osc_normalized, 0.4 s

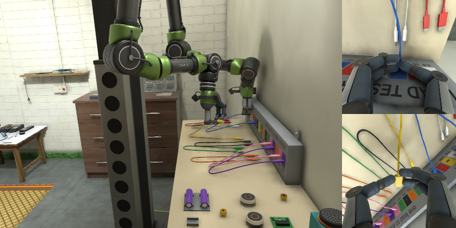R 288 -45 897, 29 28 -92, 44 81 39, 8, tips 0 -15 128, 12 8 130, -12 12 130. L 408 201 858, -3 -7 -100, -6 100 -7, 0, tips 0 9 127, 12 -7 131, -12 -8 131. Base. Camera 321 -1067 1225, -21 94 -27, 98 20 -5

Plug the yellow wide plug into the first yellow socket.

[0.000, 0.000, 0.000, 0.000, 0.000, 0.000, 1.00, 0.000, 0.000, 0.000, 0.000, 0.000, 0.000, 0.000, 0.000, 0.000, 0.000, 0.000, 0.000, 0.000, 0.000, 0.000, 0.96, 0.000, 0.133, 0.098, 0.000, -0.122, 0.082, 0.000, -0.127, 0.082, 0.002, 0.000, -0.001]
